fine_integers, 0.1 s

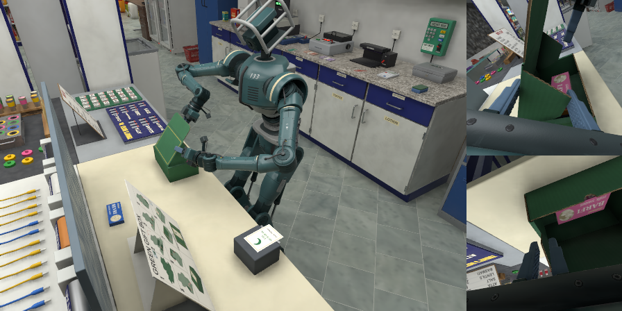R 421 -149 142, 63 0 -78, 10 99 8, 17. L 482 43 134, 19 -96 -20, -78 -3 -63, 71. Base. Camera 885 1241 906, -41 -74 -54, -87 49 -1
42117,-14948,14180,1594,24570,520,1721,48248,4292,13407,10973,-18471,16581,7051,0,0,0

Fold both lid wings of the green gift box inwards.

41516,-16193,17251,-766,25604,-105,1715,48242,4288,13318,11033,-18473,16570,6739,0,16,0
